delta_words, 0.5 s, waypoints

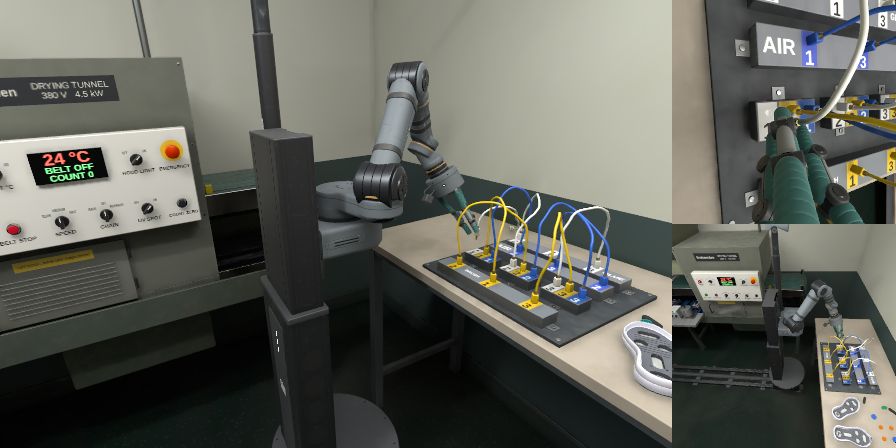R 403 420 1072, 50 84 -20, 81 -54 -24, 16. Base. Camera 1385, -2 34 94, 100 5 0

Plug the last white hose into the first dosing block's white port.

R right 6 down 14 near 2 tipaway 1 cw 1 tipright 2 close 16 B500500500
